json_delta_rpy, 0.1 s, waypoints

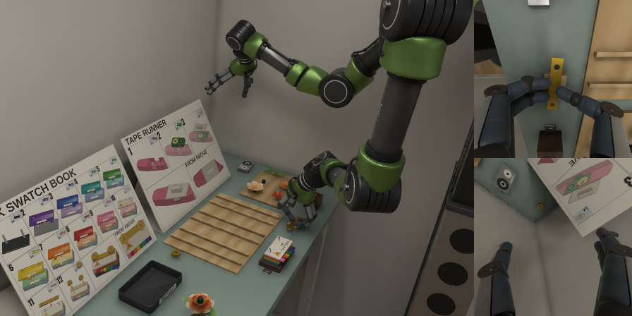R 693 -277 1122, 45 -4 -89, 52 82 22, 126, tips 0 -75 146, 12 74 147, -12 74 147. L 322 -86 833, 0 0 -100, 99 -10 0, 7, tips 0 12 129, 12 -11 131, -12 -11 131. Base. Camera -7 1119 1675, 37 -81 -46, -88 -46 9

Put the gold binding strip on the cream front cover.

{"right": {"position": {"x": 0.7, "y": -0.4, "z": -1.0}, "rotation": {"roll": 0.4, "pitch": 0.5, "yaw": -0.6}, "thumb": {"thumb_x": 0.0, "thumb_y": 0.1, "thumb_z": 0.0}, "index": {"index_x": 0.0, "index_y": -0.1, "index_z": 0.0}, "middle": {"middle_x": 0.0, "middle_y": -0.1, "middle_z": 0.0}}, "left": {"position": {"x": 0.1, "y": -0.2, "z": 11.8}, "rotation": {"roll": 0.2, "pitch": 0.1, "yaw": 0.1}, "grip": 0.00, "thumb": {"thumb_x": 0.0, "thumb_y": -2.7, "thumb_z": -1.4}, "index": {"index_x": 0.0, "index_y": 2.7, "index_z": -1.5}, "middle": {"middle_x": 0.0, "middle_y": 4.3, "middle_z": -1.6}}, "base": {"forward": 0.5, "left": -0.8, "turn_left": 0.0}}
